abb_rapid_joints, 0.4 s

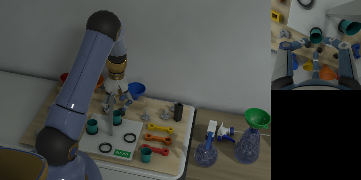R joints 15 41 14 102 -15 39 -82, 535 -35 90, 1 0 -100, 1 100 0, 49, tips 0 -33 146, 28 16 147, -28 16 146. Torso joints 588. Base. Camera -650 -339 1140, 77 15 -62, 23 -97 5
MoveAbsJ [15.0,41.2,14.2,101.6,-14.9,38.5,-82.2], vmax, fine, tool0;
g_MoveTo 48.9;
Set_thumb [0.0,-32.5,146.3];
Set_index [28.4,16.0,146.6];
Set_middle [-28.0,16.0,146.4];
Set_torso [588.4];
Set_base [0.0,0.0,0.0];

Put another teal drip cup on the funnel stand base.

MoveAbsJ [8.5,39.1,15.9,94.4,-13.4,47.9,-76.7], vmax, fine, tool0;
g_MoveTo 50.5;
Set_thumb [0.0,-32.8,146.3];
Set_index [28.9,16.4,146.5];
Set_middle [-28.6,16.4,146.3];
